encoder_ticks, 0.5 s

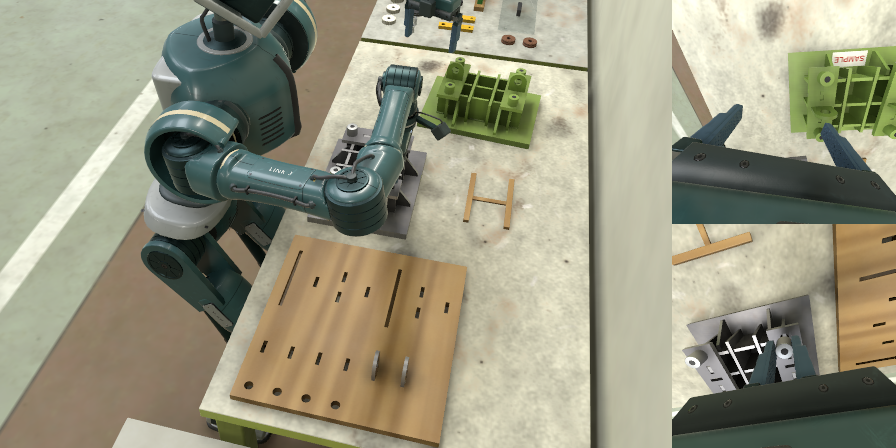R joints 99 18 -87 109 -81 92 91, 361 -4 975, 0 0 -100, 0 -100 0, 22. L joints 0 115 2 108 -66 84 -94, 360 440 1020, -1 1 -100, 93 -36 -1, 110. Torso joints 346. Base. Camera 500 -1037 1875, -17 68 -71, 97 25 0
3170,2251,1054,3285,1131,3095,3088,22,2049,3355,2066,3281,1295,3007,981,110,346,0,0,2048

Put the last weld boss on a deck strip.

3163,2253,1050,3291,1123,3090,3089,0,2049,3354,2065,3281,1295,3006,981,110,346,0,0,2048
